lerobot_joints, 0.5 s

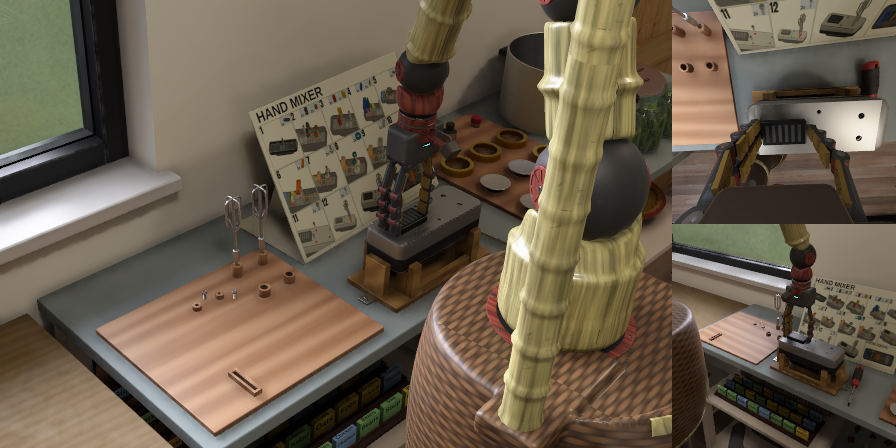R joints 32 21 42 92 0 25 -28, 467 -274 146, 0 0 -100, -8 -100 0, 75. Torso joints 377. Base. Camera -334 888 1038, 53 -64 -55, -75 -66 5
{"j1.pos": 32.2, "j2.pos": 20.9, "j3.pos": 41.9, "j4.pos": 92.2, "j5.pos": 0.4, "j6.pos": 24.6, "j7.pos": -28.2, "grip.pos": 57, "t1.pos": 377.4, "forward.pos": 0.0, "left.pos": 0.0, "turn_left.pos": 0.0}

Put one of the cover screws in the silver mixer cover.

{"j1.pos": 31.1, "j2.pos": 17.6, "j3.pos": 41.3, "j4.pos": 94.5, "j5.pos": 0.4, "j6.pos": 26.2, "j7.pos": -27.1, "grip.pos": 57, "t1.pos": 377.4, "forward.pos": 0.1, "left.pos": -0.1, "turn_left.pos": 0.0}
